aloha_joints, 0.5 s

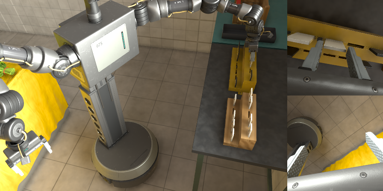R joints 0 138 -24 119 -45 31 121, 319 -567 346, 0 0 -100, 0 -100 0, 110. L joints 98 54 -121 46 -65 17 113, 572 674 165, 16 8 -98, 45 -89 0, 45. Torso joints 836. Base. Camera 965 -564 1154, -51 45 -74, 72 69 -8
[1.710, 0.948, -2.121, 0.805, -1.128, 0.292, 1.977, 0.41, -0.002, 2.410, -0.424, 2.073, -0.791, 0.546, 2.113, 1.00, 0.836, 0.000, 0.000, 0.000]

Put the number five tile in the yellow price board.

[1.791, 0.929, -2.076, 0.976, -1.188, 0.192, 2.125, 0.44, -0.004, 2.408, -0.424, 2.071, -0.790, 0.545, 2.111, 1.00, 0.836, 0.000, 0.000, 0.000]
